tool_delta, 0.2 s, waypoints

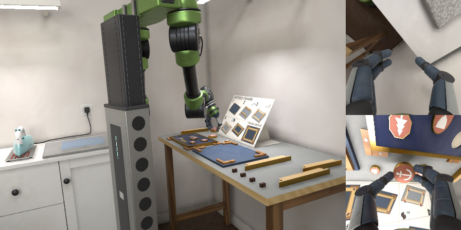R 241 366 1688, 7 96 25, -61 -16 77, 40, tips 0 -29 145, 12 29 146, -12 28 146. L -357 349 1970, 0 100 0, -93 0 38, 50, tips 0 34 145, 12 -33 147, -12 -33 147. Base. Camera 1292, -1 15 99, 100 6 0

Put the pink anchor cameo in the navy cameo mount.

R532530499509520463485t500513496i500488497m500490497 L500500500500500500501t500500500i500500500m500500500 B500500500
